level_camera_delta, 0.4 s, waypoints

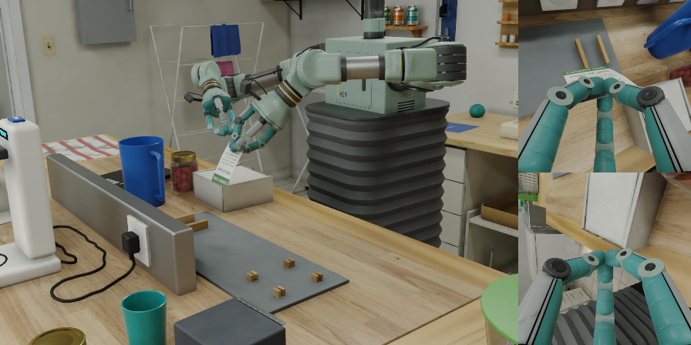R -105 347 1654, 27 58 -77, 1 80 60, 0, tips 0 -7 147, 7 4 147, -7 4 147. L -59 308 1292, -72 70 4, -55 -60 58, 0, tips 0 6 147, 6 -4 147, -8 -4 146. Base. Camera 508, -1 28 96, 100 3 0

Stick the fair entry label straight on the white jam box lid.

R500500501500500500500t500503498i496497497m504497497 L485499498500507500500t500493496i490506494m508504496 B501470530
